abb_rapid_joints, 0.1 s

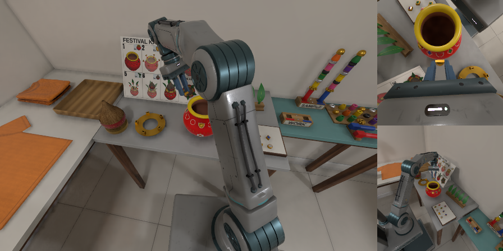R joints -28 32 3 70 -12 102 156, 512 207 165, -26 -36 -90, -81 59 0, 22. Torso joints 311. Base. Camera 0 155 557, 64 4 -77, 6 -100 0
MoveAbsJ [-27.6,32.4,2.9,69.7,-12.1,102.2,156.3], vmax, fine, tool0;
g_MoveTo 21.9;
Set_torso [310.7];
Set_base [0.0,0.0,0.0];

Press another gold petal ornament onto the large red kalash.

MoveAbsJ [-26.4,31.6,3.2,75.6,-11.4,97.5,154.2], vmax, fine, tool0;
g_MoveTo 20.8;
Set_base [-0.1,0.0,0.0];
